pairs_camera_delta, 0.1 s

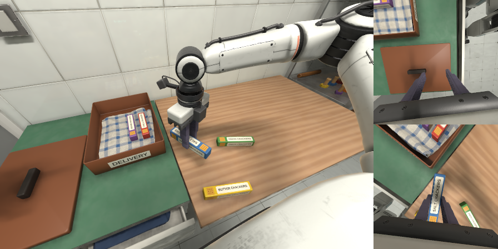R 9 57 480, 1 72 69, 63 -55 56, 31. L -463 150 299, 0 72 70, 43 63 -65, 66. Base. Head -25 44. Camera 497, 0 -72 -69

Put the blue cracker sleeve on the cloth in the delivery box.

R: position x=-37 y=-11 z=-1 rotation rx=+0.0 ry=-6.5 rz=-5.5 grip=-2 | L: position x=+0 y=+0 z=+0 rotation rx=+0.0 ry=+0.0 rz=+0.0 | base forward=+0 left=+0 turn_left=+0.0
